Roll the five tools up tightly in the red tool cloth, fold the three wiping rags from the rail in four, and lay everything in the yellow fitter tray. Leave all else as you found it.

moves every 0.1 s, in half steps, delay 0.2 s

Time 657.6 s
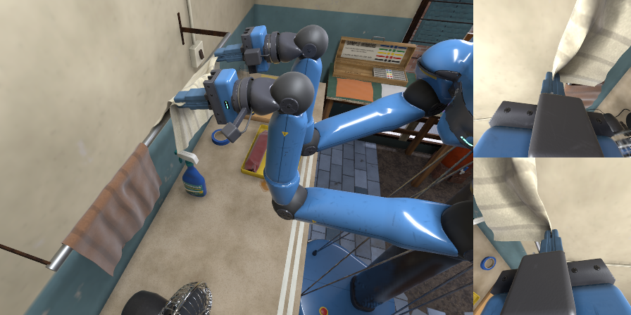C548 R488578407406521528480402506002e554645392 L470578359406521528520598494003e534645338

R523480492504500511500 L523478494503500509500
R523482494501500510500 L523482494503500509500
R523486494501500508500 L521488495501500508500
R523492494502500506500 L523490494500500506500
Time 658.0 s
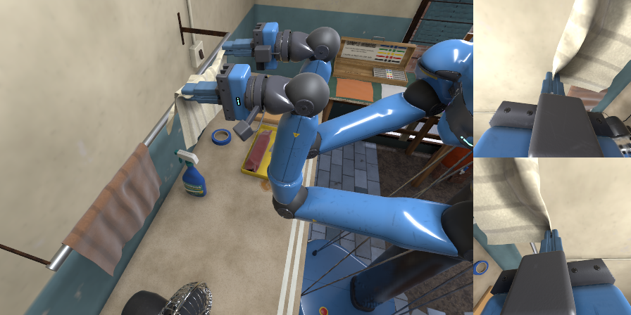C548 R493573405405513528488401503002e555645390 L475573357405513528512599497003e535645339

R523498494 L523498492502500506500
R523504494501500502500 L523504492
R525512491501500504500 L525512491501500502500
R526518491 L527516493501500502500
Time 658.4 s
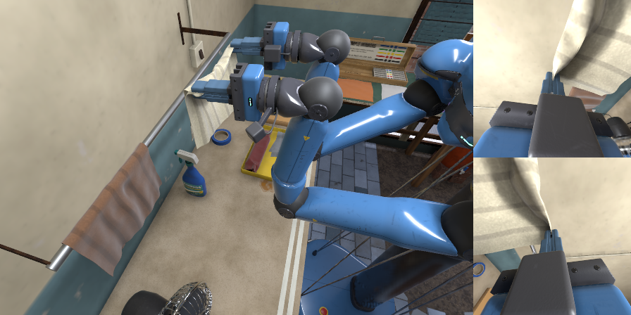C548 R498572404404509528491400503002e556647388 L480572356404508528507600498003e536647339

R525520491501500502500 L525518493
R525520493 L525520493501500502500
R523520494501502502500 L523520494
R520518495 L519518493501500502500
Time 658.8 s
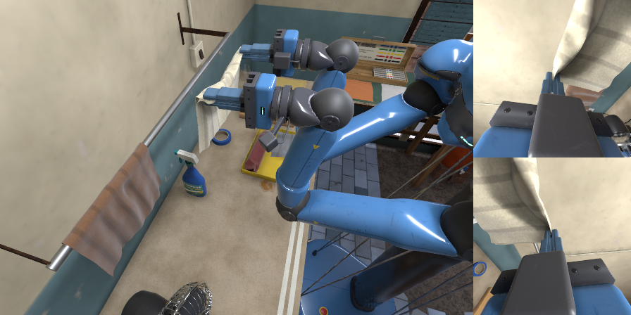C548 R503576402404507528493400502002e559653385 L485575354404507529506600498003e539652339

R513512495 L513512495
R508508497 L508508497
hold
hold
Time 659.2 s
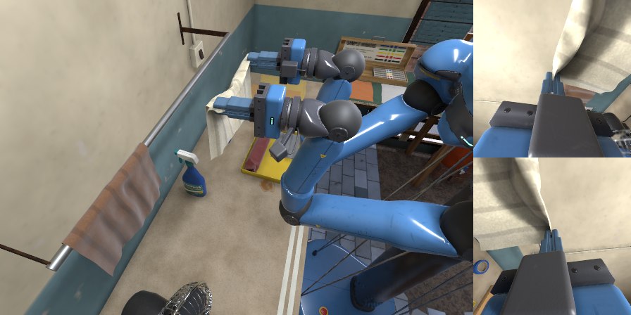C548 R507580401404506529494400502002e561656384 L489579353404505529505600499003e541656339

hold
R502500499
L502500499
L504498501
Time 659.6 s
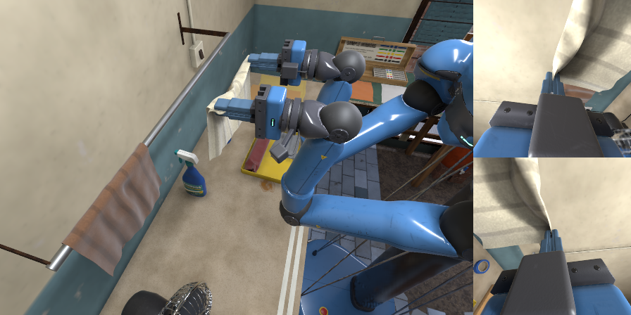C548 R507580401404506529494400502002e562656384 L489579353404505529505600498003e541656339

L504498501
hold
hold
hold
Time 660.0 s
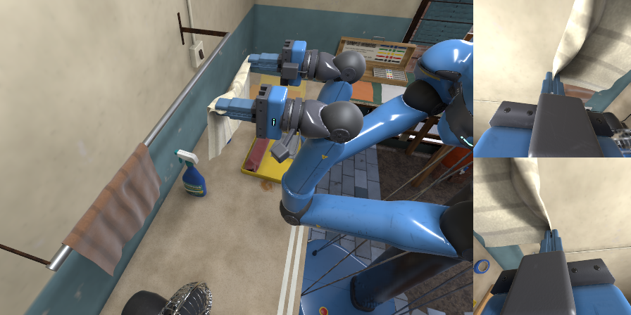C548 R507580401404506529494400502002e562656384 L490579353404505529505600499003e541656339

hold
hold
hold
hold
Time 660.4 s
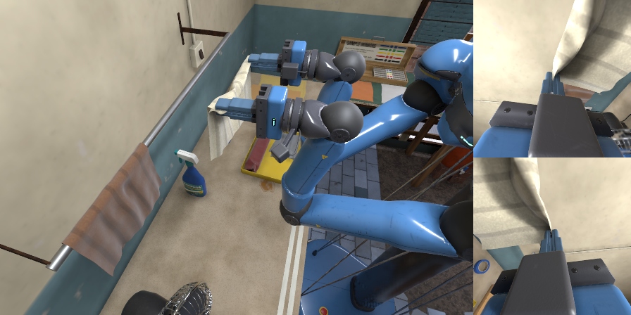C548 R507580401404506529494400502002e562656384 L490579353404505529505600499003e541656339

hold
hold
hold
hold
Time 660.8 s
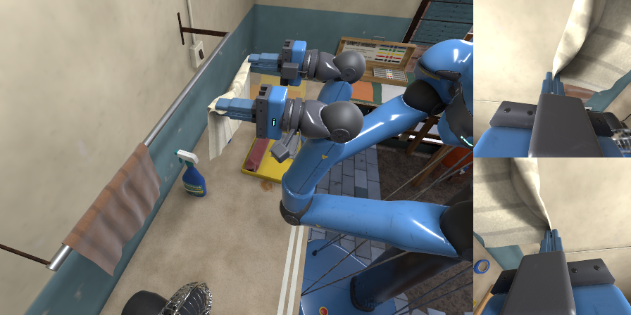C548 R507580401404506529494400502002e562656384 L490579353404505529505600498003e541656339

hold
hold
hold
hold
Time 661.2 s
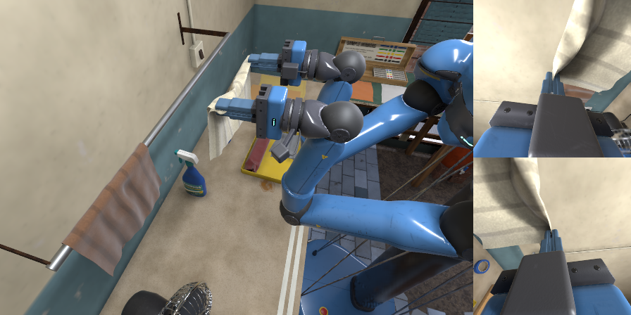C548 R507580401404506529494400502002e562656384 L490579353404505529505600499003e541656339

hold
R500506500500498500500 L502506499
R498516501499498498500 L501516497499498496500
R496528501498496494500 L501530497497496492500
R494540500499496490500 L501544497499496490500
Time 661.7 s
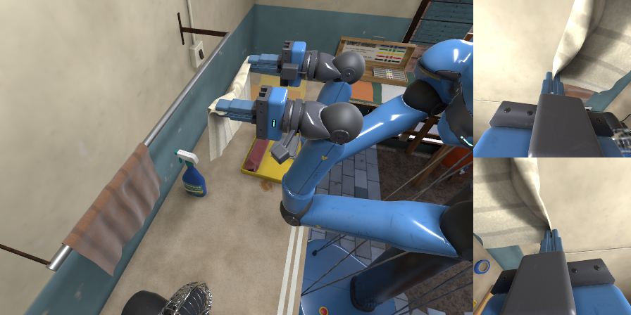C548 R507582401404507528493400502002e562658384 L490581353404507528506600498003e541657339

R492552501497494486500 L501556497498494488500
R489564500497492484500 L501566496497492484500
R487572500497492484500 L502574495496492482500
R487576500496492482500 L502578495496492482500
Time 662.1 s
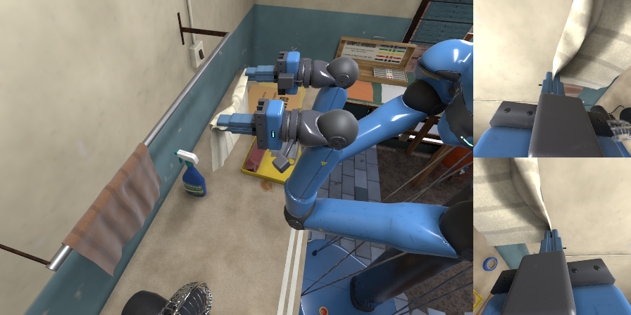C548 R505593401404517523484401503002e565663388 L490593352404516524516599497003e546664338

R487580498495490480500 L502582495495490480500
R485582499495490480500 L504586494495490480500
R483580500498488482500 L504586494497490480500
R483578500498488482500 L502584493498488482500
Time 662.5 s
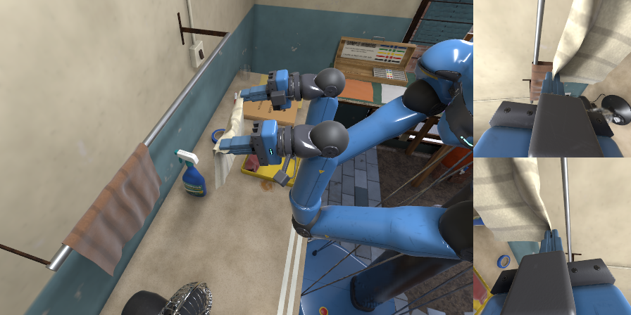C548 R502611401406531516470405505002e571672394 L490612351406530516530595495003e554673336

R485574499496488482500 L502578493496488482500
R485570499497490484500 L504572494497490484500
R482566498499488485500 L504568494499488485500
R482562496500486487500 L504564492500488487500
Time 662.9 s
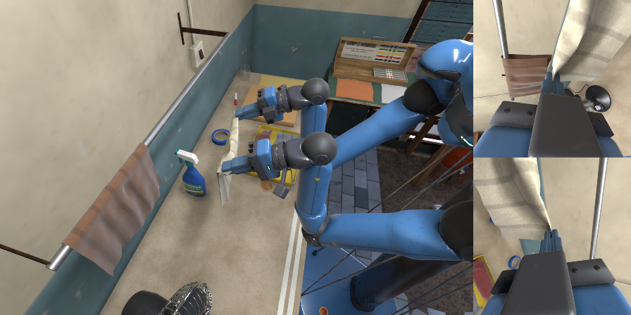C548 R498628401410543507457410504002e577678399 L491629350410543508543590496003e562681333

R478562493500486487500 L504564492500486487500
R476564491500484487500 L504564492500484487500
R473562490500482487500 L506564492500482487500
R471562491502482487500 L506564492501482485500
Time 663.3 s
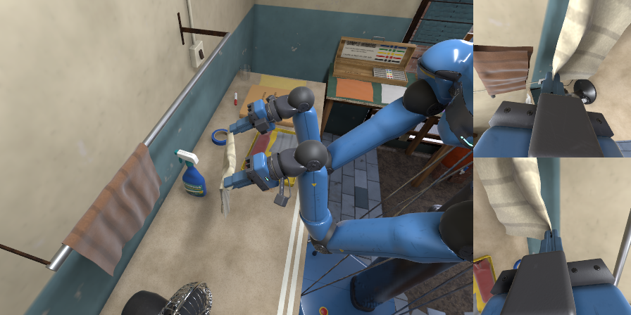C548 R493642399414552497448414498002e581682402 L492644348414551498551586501003e568687330

R471562491502482489500 L506562494502482487500
R471562489502480489500 L506562494502480487500
R473560488502480489500 L507562491502480487500
R475558488502482489500 L507560491502482489500
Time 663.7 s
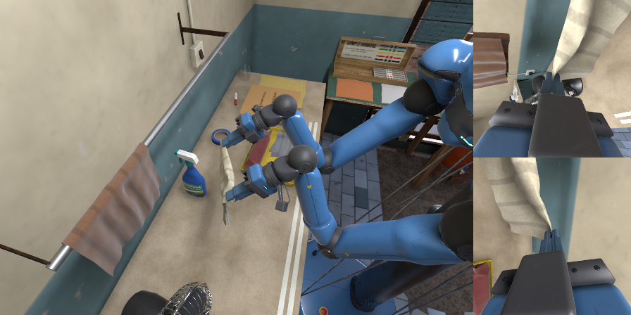C548 R486656397421560486441420489002e583684405 L493658346421560486559580510003e574690328

R475556488502482489500 L506558494503482490500
R476552487503482490500 L507556495503482490500
R481552488503484490500 L509552495503484490500
R484550491502488493500 L507550495503486490500
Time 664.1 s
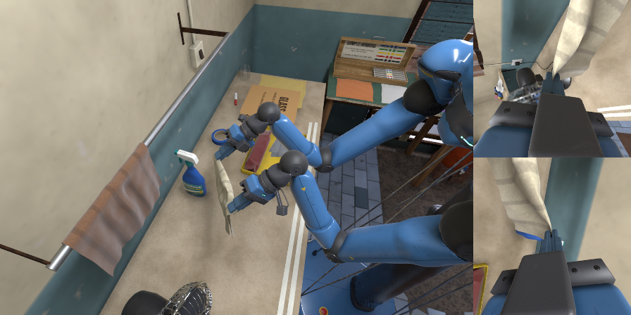C548 R480669394429566477437425479002e582683406 L494672345429566477563575521003e578693326

R486548490502488493500 L508550497503488490500
R488548489504488492500 L508550499504488492500
R490548489504488492500 L510550499504488492500
R490548489504488492500 L510550499504488492500
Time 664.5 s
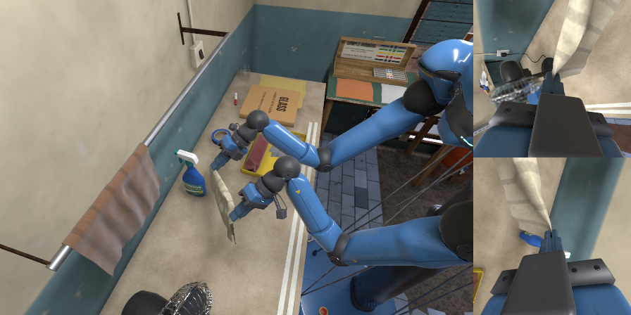C548 R477681392436571471435430471002e581683406 L496683344436571471565570529003e580694324

R490548491504488494500 L508550499504488492500
R490548491504488494500 L508548497504490492500
R490546491504490494500 L508546497504490494500
R492540490504490494500 L508542499504490494500
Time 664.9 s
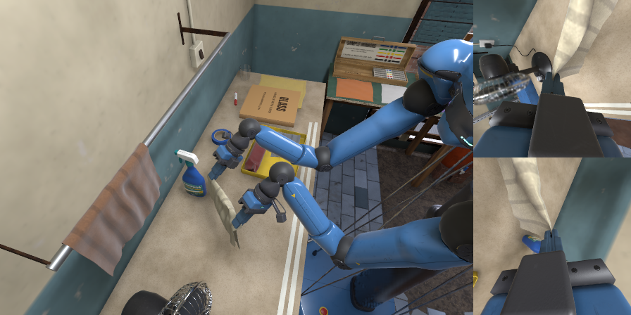C548 R474692390442575468435434463002e580682406 L498694344443575468566566536003e583696322

R495534491502492495500 L508536499504492494500
R495528493501494496500 L508528499503494497500
R497520497501496497500 L504520501501496497500
R497512499502498499500 L503512501501496497500
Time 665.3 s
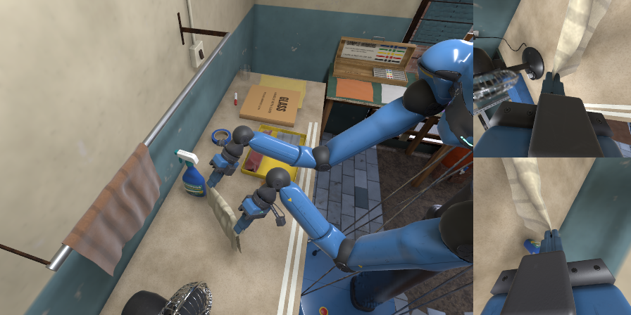C548 R473700388448578466434437458002e579681406 L499703343447578466566562542003e584697320

R499504498502498499500 L502504499
hold
hold
hold
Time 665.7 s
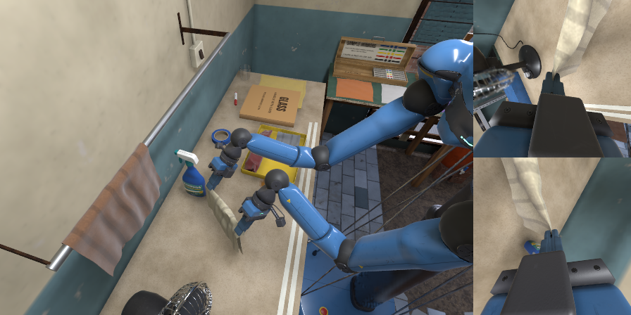C548 R472702388449579466435438456002e578680406 L499704343449579466566561544003e585697320

hold
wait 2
R505504502 L505504502
R509508507 L510508505
R517512511 L516512509
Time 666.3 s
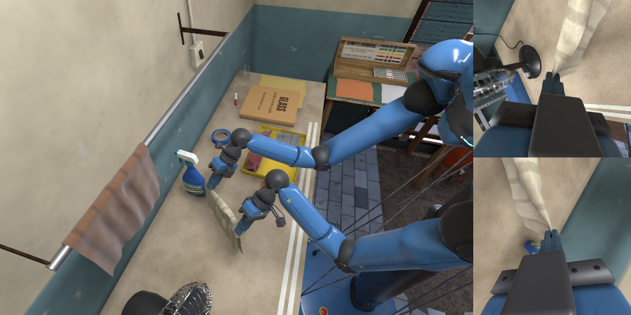C548 R473702388449579466435438456002e579681406 L500705344449579466566561544003e585697320

R522516516 L522514514
R527520518500502500500 L527520518500502500500
R530522519 L530522519
R530524519 L531522517
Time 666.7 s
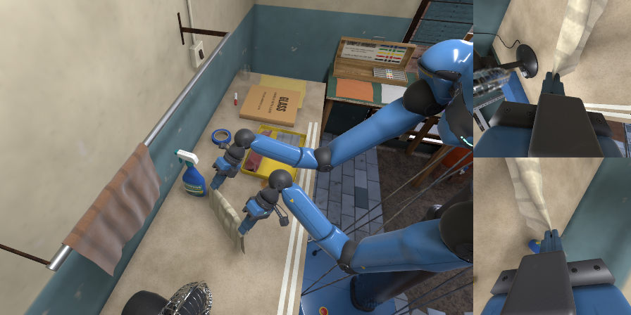C548 R477705391448579466435438456002e583684407 L504708347449579466566562543003e588698319

R528524520 L531522517
R528522520 L529522517
R527520518 L527522518
R530522519 L528520520
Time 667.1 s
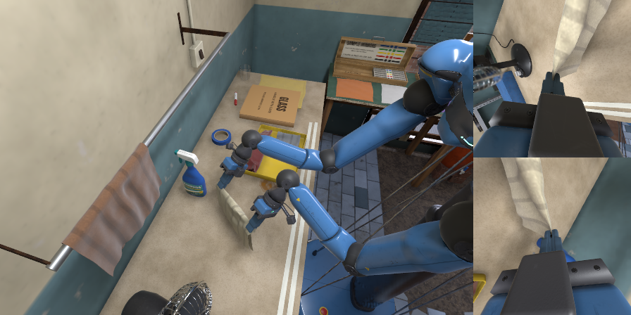C548 R484711395448579466435438457002e590689409 L511713350448579466566562543003e593699318

R531520521 L530520519
R530522519 L533522520
R532524519 L533524520
R533524520 L530524519
